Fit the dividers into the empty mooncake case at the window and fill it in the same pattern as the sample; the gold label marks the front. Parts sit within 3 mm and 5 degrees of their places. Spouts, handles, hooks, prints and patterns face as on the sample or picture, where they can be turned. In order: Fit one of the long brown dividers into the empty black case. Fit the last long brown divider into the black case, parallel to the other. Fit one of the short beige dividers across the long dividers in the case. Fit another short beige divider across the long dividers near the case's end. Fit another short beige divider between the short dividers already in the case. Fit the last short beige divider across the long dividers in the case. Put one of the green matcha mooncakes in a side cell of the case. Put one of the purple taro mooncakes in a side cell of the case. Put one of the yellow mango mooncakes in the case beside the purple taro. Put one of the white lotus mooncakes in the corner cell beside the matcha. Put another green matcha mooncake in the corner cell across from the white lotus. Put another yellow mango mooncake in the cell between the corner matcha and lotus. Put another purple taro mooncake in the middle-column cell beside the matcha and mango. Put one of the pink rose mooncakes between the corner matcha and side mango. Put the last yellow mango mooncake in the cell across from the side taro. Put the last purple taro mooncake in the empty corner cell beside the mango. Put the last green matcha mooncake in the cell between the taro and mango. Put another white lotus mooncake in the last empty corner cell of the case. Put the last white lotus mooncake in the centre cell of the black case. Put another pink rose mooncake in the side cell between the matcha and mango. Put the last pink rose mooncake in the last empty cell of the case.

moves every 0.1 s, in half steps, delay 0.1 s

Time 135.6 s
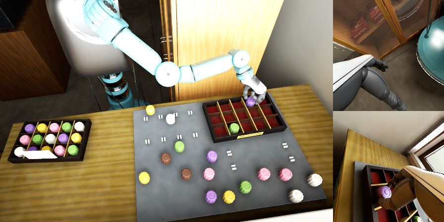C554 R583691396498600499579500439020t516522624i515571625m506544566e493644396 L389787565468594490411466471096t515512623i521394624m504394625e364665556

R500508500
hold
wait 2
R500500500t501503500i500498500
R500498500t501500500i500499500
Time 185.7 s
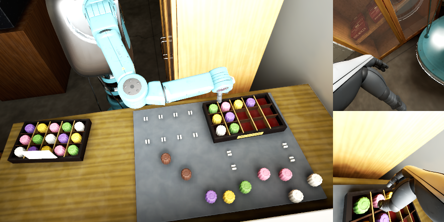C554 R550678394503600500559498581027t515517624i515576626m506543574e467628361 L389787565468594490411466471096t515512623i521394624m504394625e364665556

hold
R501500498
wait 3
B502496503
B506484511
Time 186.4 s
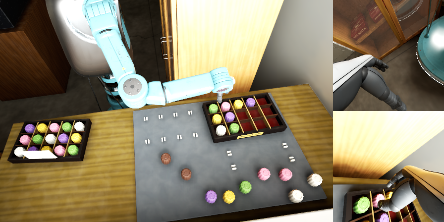C554 R551678394503600500559498581027t515517624i515576626m506543574e468628361 L389787565468594489411466471096t515512623i521394624m504394625e364665556

L501500498 B511469521
B516458528
B517456530
B515461527
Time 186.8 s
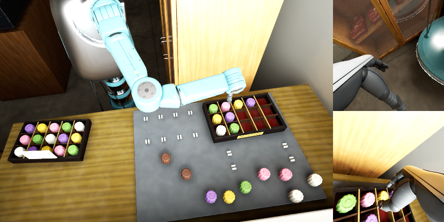C554 R566678392503600500553498585027t515517624i515576626m506543574e488628353 L393787551468594487413466465096t515512623i521394624m504394625e370665539

B510473519
B504489508
R496498502
hold
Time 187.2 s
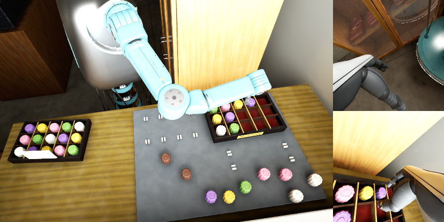C554 R577678391503600500549498587027t515517624i515576626m506543574e497628349 L396787542469594486415466460096t515512623i521394624m504394625e372665531

hold
hold
hold
hold
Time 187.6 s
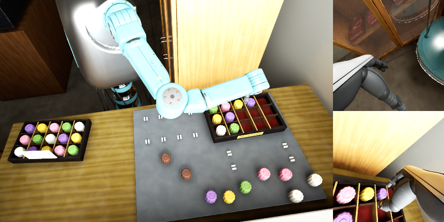C554 R576678392503600500549498587027t515517624i515576626m506543574e497628350 L396787543469594486415466461096t515512623i521394624m504394625e372665532

hold
L500502500
R500498500e500502497 L500508500e502508501
Re501504496 L498516499e500514500
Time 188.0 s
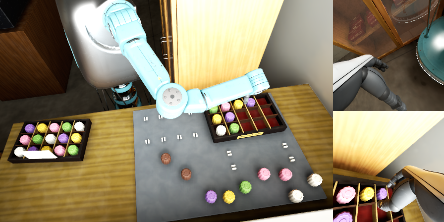C554 R576678392503600500549498587027t515517624i515576626m506543574e497628349 L395788543469594486415466461096t515512623i521394624m504394625e373666532

Re502508494 L500520500e500520503
Re502510494 L500524500e502524504
R500498500e502510491 L500530500e503528502
Re502514491 L499534502e503534502
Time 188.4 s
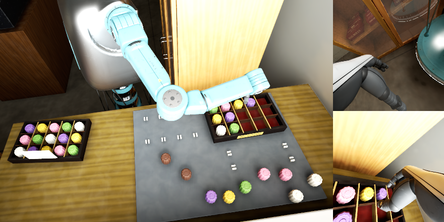C554 R576678392503600500549498587027t515517624i515576626m506543574e497629349 L395792543469594486415466461096t515512623i521394624m504394625e373669532

Re502518494 L500538500e505536504
Re502522494 L502540501e506538505
Re502528497 L500542500e508540506
Re504532498 L500542500e509540504
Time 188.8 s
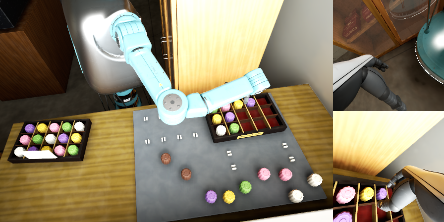C554 R576678392503600500549498587027t515517624i515576626m506543574e498635347 L395801543469594486415466461096t515512623i521394624m504394625e375679533

Re503534500 L500542500e511540506
Re504536501 L500542500e511540506
Re506538502 L499542502e509540504
Re508540503 L500538500e504538501
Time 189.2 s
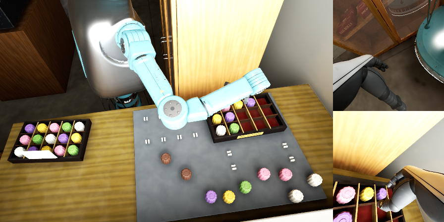C554 R576678392504600500549498587027t515517624i515576626m506543574e499643347 L395810543469594486415466461096t515512623i521394624m504394625e377688535

Re508538503 L500534500e500534500
R500500500e508532503 L501530498e502530501
R500502500e506524502 L502526501e504526501
Re506518502 L502520501e506520502
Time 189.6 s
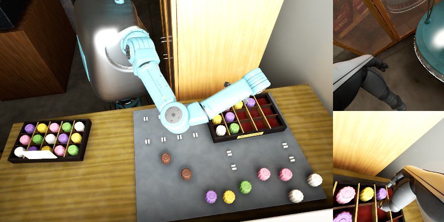C554 R576678392504600500549498587027t515517624i515576626m506543574e500650348 L395817543469594486415466461096t515512623i521394624m504394625e377695535

R500502500 L500516500e504514501
L500510500
hold
L500500500
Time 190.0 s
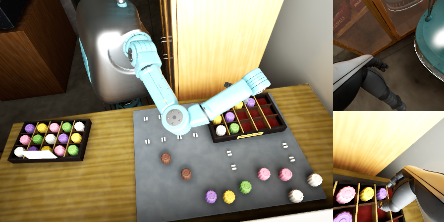C554 R576678392503600500549498587027t515517624i515576626m506543574e501652348 L396820543469594486415466461096t515512623i521394624m504394625e378697535

hold
R500502500
hold
R498502493500502500500t500499500i500501500
R493502480500504500500
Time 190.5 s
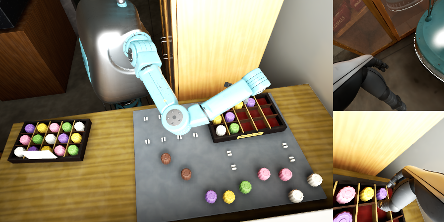C554 R576678392503600500549498587027t515517624i515576626m506543574e501652348 L396820543469594486415466461096t515512623i521394624m504394625e378697535

R487502460500508500500
R479502439500514500500
R472502418499520502500
R468504403499522502500
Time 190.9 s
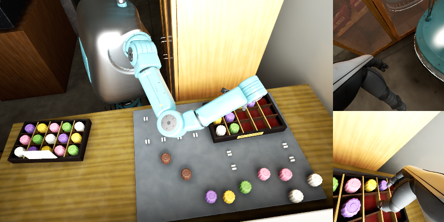C554 R571678379503600500558498582029t515517624i515577626m506543574e495660348 L396820543469594486415466461096t515512623i521394624m504394625e378697535

R464506395500524503500
R462508391500524503500
R465508391499526502500
R465508391499526502500
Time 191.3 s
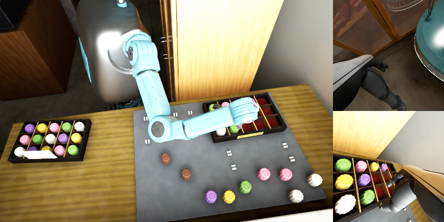C554 R564679356502600500572498570029t515517624i515577626m506543574e487666348 L396820543469594486415466461096t515512623i521394624m504394625e378697535

R464508392499524502500
R464510392499524502500
R465510391499524502500e480488490
R463510389499526502500
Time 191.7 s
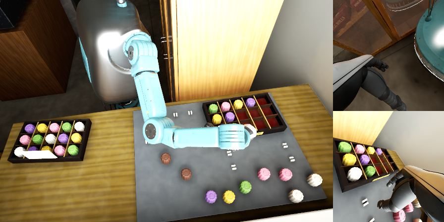C554 R556682333502600501583498556029t515517624i515577626m506543574e483666347 L396820543469594486415466461096t515512623i521394624m504394625e378697535

R465510391498526503500
R465510391498524503500
R467512395497524500500
R470518404497524500500
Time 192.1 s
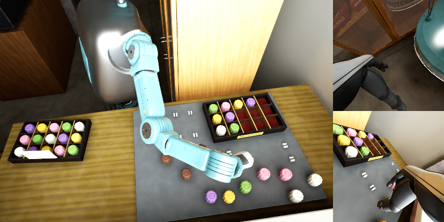C554 R548684310501600501592499540029t515517624i515577626m506543574e482661345 L395820543469594486415466461096t515512623i521394624m504394625e378697535

R474522418499520502500
R483526442499514502500
R491524466497510500500
R496514485
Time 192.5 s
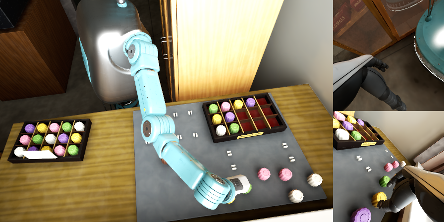C554 R544689297500600501596500529029t515517624i515577626m506543574e484657344 L395820543469594486415466461096t515512623i521394624m504394625e378697535

hold
R501500498
hold
hold
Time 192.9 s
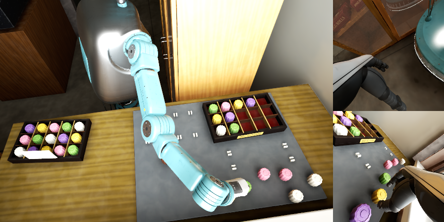C554 R543690297500600500596500528029t515517624i515577626m506543574e484657344 L396820543469594486415466461096t515512623i521394624m504394625e378697535

hold
hold
R500500503
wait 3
R500512500
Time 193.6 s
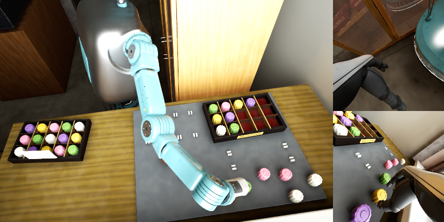C554 R543690297500600500596500528029t515517624i515577626m506543574e483657344 L396820543469594486415466461096t515512623i521394624m504394625e378697535

R498526499
R498526499
R500518500
R500510500
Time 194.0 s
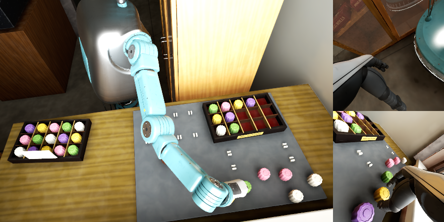C554 R543694297500600500596500528029t515517624i515577626m506543574e483659344 L396820543469594486415466461096t515512623i521394624m504394625e378697535

hold
hold
hold
Rt500505500i500494500
R500502500
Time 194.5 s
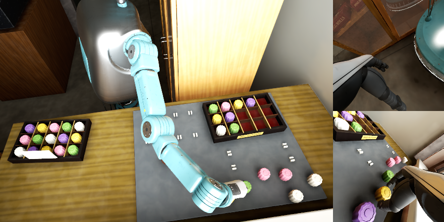C554 R543695297500600500596500528027t515517624i515576626m506543574e483659344 L396820543469594486415466461096t515512623i521394624m504394625e378697535

Rt500505500i500493500
Rt500505500i500493500
Rt500502500i500496499
Rt501505499i501494498m500500498
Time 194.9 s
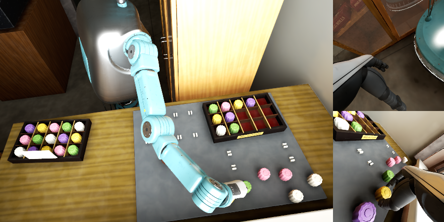C554 R543695297500600500596500528021t515521625i515571626m507543574e483659344 L396820543469594486415466461096t515512623i521394624m504394625e378697535

Rm500500497
Rt501507499i501493499m500500497
R500494500t500507499m500500497
R500484500
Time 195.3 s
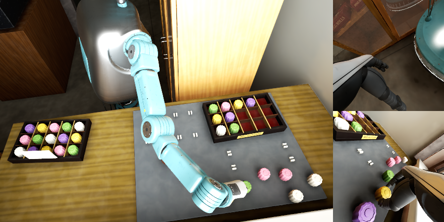C554 R543695297500600500596500528020t515521624i516570625m507544571e483659344 L396820543469594486415466461096t515512623i521394624m504394625e378697535

R500464500m500500497
R504448505500498500500
R521440531500490500500
R540444560500482500500
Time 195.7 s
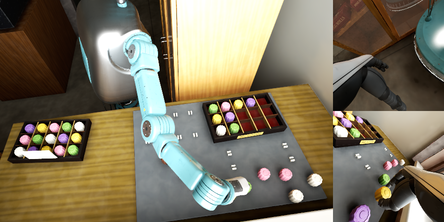C554 R544687298500600500596500530020t515521624i516570626m507544568e484657344 L396820543469594486415466461096t515512623i521394624m504394625e378697535

R551462581500476500500i500494499m500501499
R556482592502476501500e511510506
R559494597503476500500e511510506
R561500599503476500500
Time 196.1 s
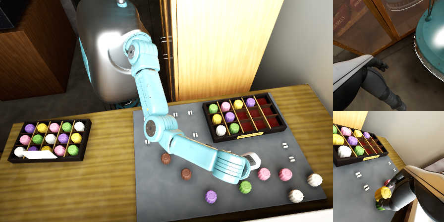C554 R557680318500600500588501547021t515521624i515570626m507544567e487658345 L396820543469594486415466461096t515512623i521394624m504394625e378697535

R562500597501474498500
R562500597501474498500
R561500599501476498500
R561500599503476500500
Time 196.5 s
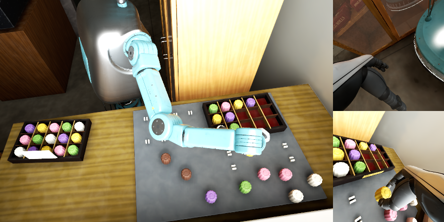C554 R568680336500600499579501561021t515521624i515570626m507544567e491658346 L395820543469594486415466461096t515512623i521394624m504394625e378697535

R562500597501476498500
R562502594501476498500
R557504591501478498500e538446503
R550508580501480498500
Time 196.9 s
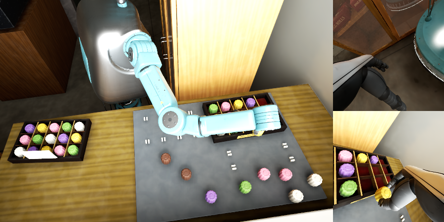C554 R582680359499600499566501575021t515521624i515570626m507544567e501649347 L396820543469594486415466461096t515512623i521394624m504394625e378697535

R538512559501484498500
R528516539501490498500
R516510519
hold
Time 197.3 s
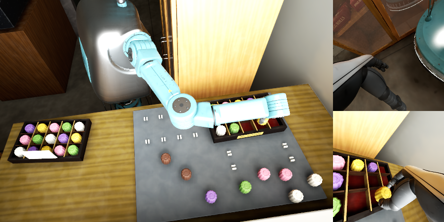C554 R588683369499600499560501580021t515521624i515570626m507544567e506639348 L396820543469594486415466461096t515512623i521394624m504394625e378697535

R501500498
hold
R500504500
R500516500500498500500
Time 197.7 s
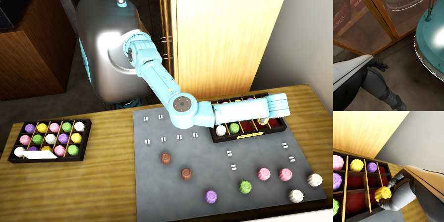C554 R588683369500600500560500580021t515521624i515570626m507544567e506639348 L396820543469594486415466461096t515512623i521394624m504394625e378697535

R498530499498496499500
R500536500
R500536500
R501526498
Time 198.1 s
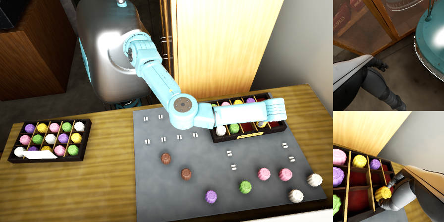C554 R588690369500600499558501581021t515521624i515570626m507544567e506640348 L396820543469594486415466461096t515512623i521394624m504394625e378697535

R500516500
R500508500
hold
hold
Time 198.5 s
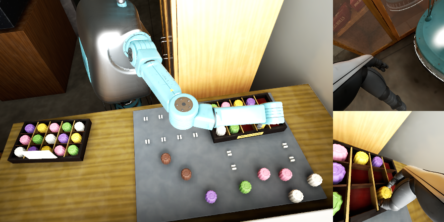C554 R588692369501600499558500581021t515521624i515570626m507544567e506640348 L395820543469594486415466461096t515512623i521394624m504394625e378697535

R500500500t500505499i501495499
R500498500t500502500i500498500
Rt500499500i500501500
Rt500499500i500501500
Rt500498500i500502500
R500498500t500497500i500502500
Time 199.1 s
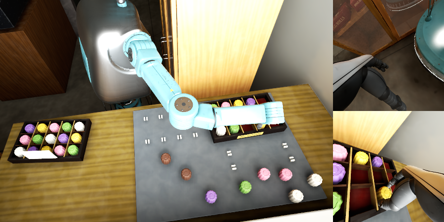C554 R588692369501600499558500581023t515520625i515571626m507544567e506640348 L396820543469594486415466461096t515512623i521394624m504394625e378697535

R500486500t500495500i500504500
R498476499t500495500
R495470494t500498500i500503500m500500502
R485470484499504502500t500501500m500499505
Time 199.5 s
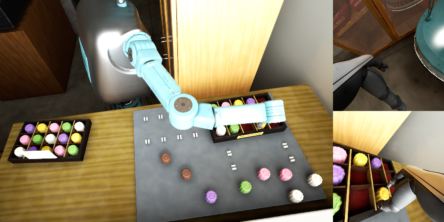C554 R588689368501600499558501581030t515515625i515576626m507545567e505641348 L396820543469594486415466461096t515512623i521394624m504394625e378697535

R465478461500508500500t500502500m500499505
R446490436500514500500i500500499m500500505
R436498422500516500500t500501500
R432498418499516502500
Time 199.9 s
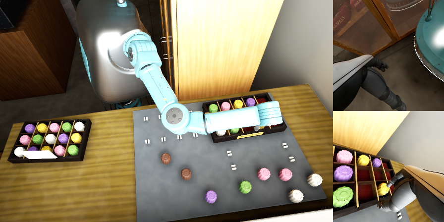C554 R579685358501600499564500577028t515517625i515576625m507544573e497655347 L396820543469594486415466461096t515512623i521394624m504394625e378697535

R432500418500518503500
R432502418500518503500e455524493
R432502418499516502500e455516493
R432500418500516500500
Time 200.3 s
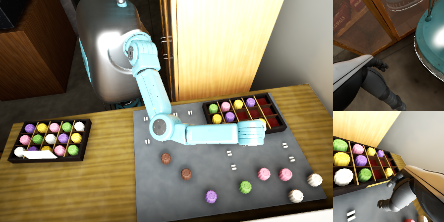C554 R565685341500600500574500568028t515517625i515576625m507544574e487662346 L396820543469594486415466461096t515512623i521394624m504394625e378697535

R433498419500516500500
R433500419499516502500
R433500419499516502500
R433500419500516500500
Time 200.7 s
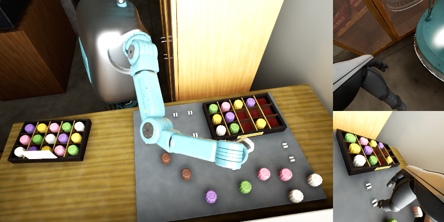C554 R550684323500600500581500558028t515517625i515576625m507544574e480663346 L396820543469594486415466461096t515512623i521394624m504394625e378697535

R433502419500516500500
R435504420499516502500
R440508427499514502500
R448514436499512502500
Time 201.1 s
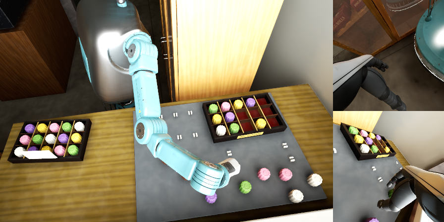C554 R537685308500600501587499549028t515517625i515576625m507544574e477661344 L396820543469594486415466461096t515512623i521394624m504394625e378697535

R462520451497510500500
R477522470498508499500
R489516484
hold
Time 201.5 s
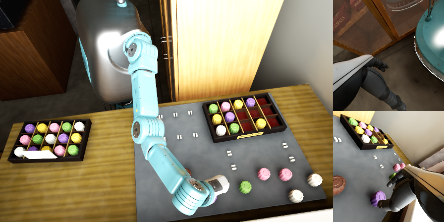C554 R528689298500600501591499542028t515517625i515576625m507544574e475659343 L395820543469594486415466461096t515512623i521394624m504394625e378697535

R503500500499500502500
R502500501
hold
R500502500t500499500i500501501
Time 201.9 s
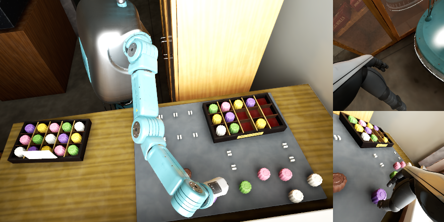C554 R528690297500600500591500541028t515517625i515576625m507544574e475658343 L396820543469594486415466461096t515512623i521394624m504394625e378697535

R500514500
R500526500
R500526500
R500518500
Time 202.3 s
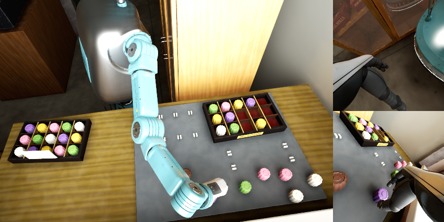C554 R528692297500600500591500541029t515517625i515577626m507544574e475660344 L396820543469594486415466461096t515512623i521394624m504394625e378697535

hold
R500504500
hold
hold
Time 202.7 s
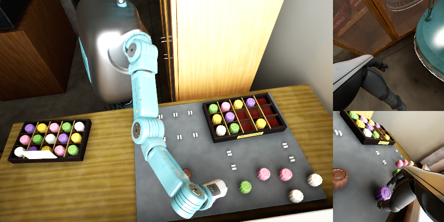C554 R528695297500600500591500541029t515517625i515577626m507544574e475661344 L396820543469594486415466461096t515512623i521394624m504394625e378697535

Rt500503500i500495500
R500502500t500505500i500493500
Rt500505500i500493500
Rt500505500i500492500
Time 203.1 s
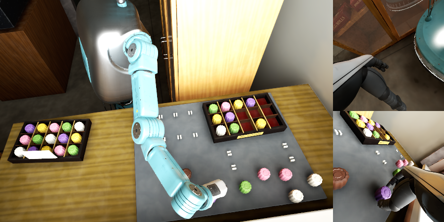C554 R528695297500600500591500541023t515520625i515572626m507544574e475661344 L396820543469594486415466461096t515512623i521394624m504394625e378697535

Rt500501500i500496499
Rt500505499i501493498m500499499
Rm500500497
Rt501508499i501493499
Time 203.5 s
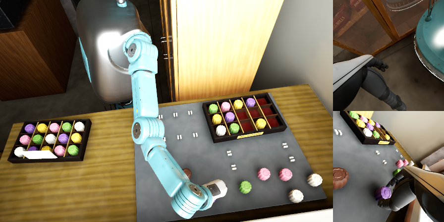C554 R528695297500600500591500541021t515520625i515569625m507544573e475661344 L396820543469594486415466461096t515512623i521394624m504394625e378697535

R500494500i501494499m500500497
R500484500t501507499m500500497
R502466501
R504448505500502500500m500500497
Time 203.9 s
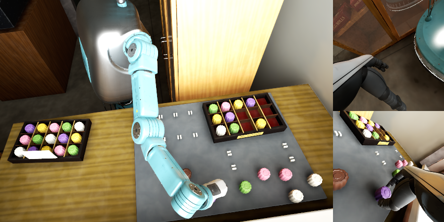C554 R528692297500600500591500541021t515521625i515569626m507544569e475659343 L396820543469594486415466461096t515512623i521394624m504394625e378697535

R525440524500512500500
R546444545500524500500e491518506
R563462563500530500500
R573480573501530498500
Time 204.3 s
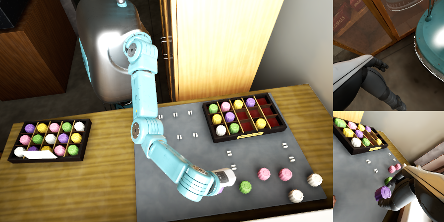C554 R536681306500600499596501527021t515521625i515569626m507544567e473662344 L396820543469594486415466461096t515512623i521394624m504394625e378697535

R579494578501530498500
R579500578501532498500
R578500576501532498500
R578500576501530498500
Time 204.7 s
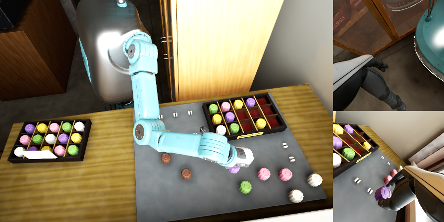C554 R553680322500600499600500505021t515521625i515569626m507544567e476668347 L396820543469594486415466461096t515512623i521394624m504394625e378697535

R578500576501530498500
R578500576501532498500
R578498576501532498500e539476495
R579498578501530498500
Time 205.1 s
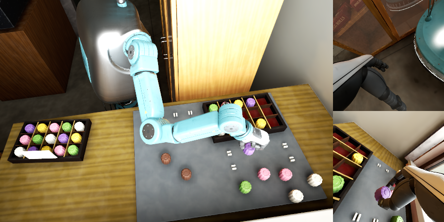C554 R570680339500600499598500482021t515521625i515569626m507544567e483666347 L396820543469594486415466461096t515512623i521394624m504394625e378697535

R578500576503530500500
R578500576501532498500
R579500578501532498500
R578500579501530498500
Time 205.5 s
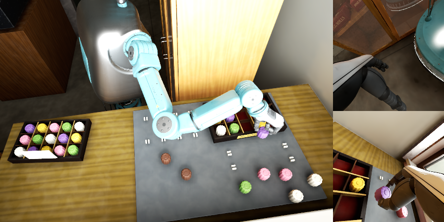C554 R587680355500600500592500460021t515521625i515569626m507544567e497654347 L395820543469594486415466461096t515512623i521394624m504394625e378697535

R571502572501528498500
R563506560501526498500
R547512543501522498500e563374543
R531516531503516500500e547430541
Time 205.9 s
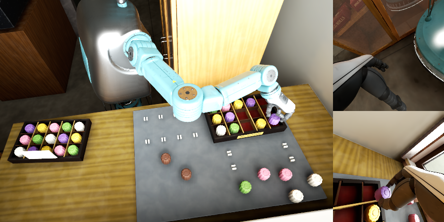C554 R600681368500600499583499444021t515521625i515569626m507544567e512625353 L395820543469594486415466461096t515512623i521394624m504394625e378697535

R517512518503508500500e523472523
R507502508e510496507
Re502500501
hold
